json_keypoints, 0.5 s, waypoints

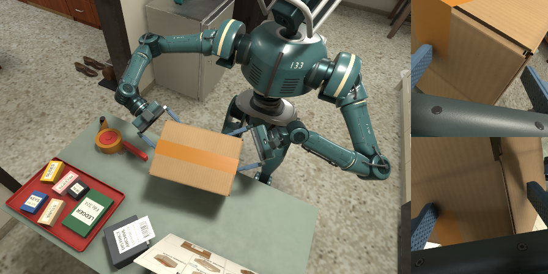R 459 -245 222, 13 89 -43, -87 31 39, 110. L 409 -14 221, 48 -76 -45, -65 -65 40, 110. Base. Camera 889 70 893, -57 -24 -79, -44 89 6
{"right": {"points": [443.2, -352.3, 273.7, 515.0, -265.3, 196.9, 402.4, -224.7, 247.6]}, "left": {"points": [351.3, 76.5, 274.8, 366.6, -56.3, 247.2, 451.0, 27.8, 195.3]}, "base": [0.0, 0.0, 0.000]}

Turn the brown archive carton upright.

{"right": {"points": [455.5, -329.6, 289.5, 495.6, -240.9, 194.0, 439.2, -194.7, 301.6]}, "left": {"points": [385.3, 88.9, 291.0, 413.9, -44.2, 300.9, 450.0, 19.1, 193.2]}, "base": [-0.5, 0.1, 0.000]}
